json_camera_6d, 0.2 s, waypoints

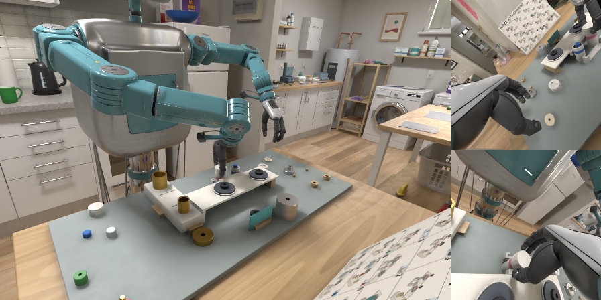R -15 54 759, -5 91 42, -17 -42 89, 42, tips 15 18 124, 24 75 125, 7 75 126. L 177 -55 962, -4 93 38, -51 -34 79, 52, tips 15 -13 124, 24 -80 125, 6 -80 126. Base. Camera 436, 5 -92 -39
{"right": {"position": [-0.015, 0.054, 0.759], "rotation": [-0.985, 0.023, -0.172, -0.166, -0.421, 0.892], "gripper": 0.042, "thumb": [0.015, 0.018, 0.124], "index": [0.024, 0.075, 0.125], "middle": [0.007, 0.075, 0.126]}, "left": {"position": [0.177, -0.055, 0.962], "rotation": [-0.861, 0.158, -0.483, -0.506, -0.343, 0.791], "gripper": 0.052, "thumb": [0.015, -0.013, 0.124], "index": [0.024, -0.080, 0.125], "middle": [0.006, -0.080, 0.126]}, "base": [0.000, 0.000, 0.000]}

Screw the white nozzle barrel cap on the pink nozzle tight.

{"right": {"position": [-0.015, 0.054, 0.758], "rotation": [-0.877, 0.145, -0.458, -0.477, -0.381, 0.792], "gripper": 0.042, "thumb": [0.015, 0.018, 0.124], "index": [0.024, 0.075, 0.125], "middle": [0.007, 0.075, 0.126]}, "left": {"position": [0.177, -0.055, 0.962], "rotation": [-0.864, 0.158, -0.478, -0.502, -0.338, 0.796], "gripper": 0.053, "thumb": [0.016, -0.013, 0.125], "index": [0.024, -0.080, 0.125], "middle": [0.006, -0.080, 0.126]}, "base": [0.000, 0.000, 0.000]}
